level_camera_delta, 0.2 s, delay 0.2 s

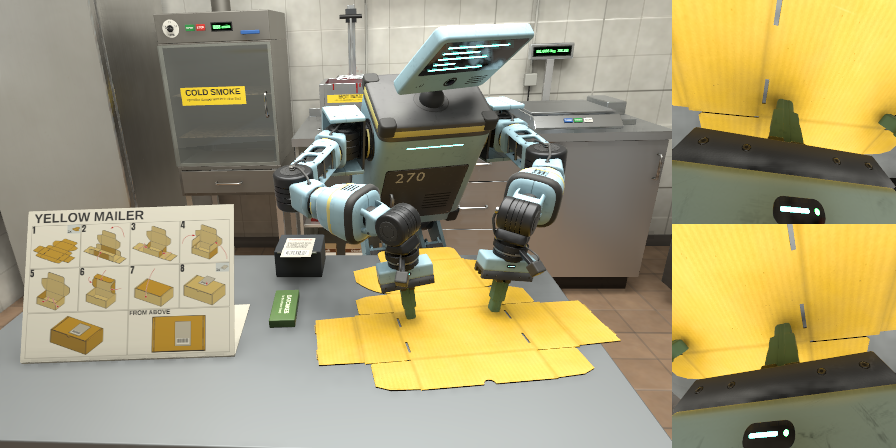R 139 564 884, 14 99 2, -99 14 -8, 0. L 326 563 900, -15 99 -1, -99 -15 -8, 0. Base. Camera 583, -1 37 93, 100 4 0

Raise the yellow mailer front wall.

R500512501499500500500 L500512501500500500500 B500500500
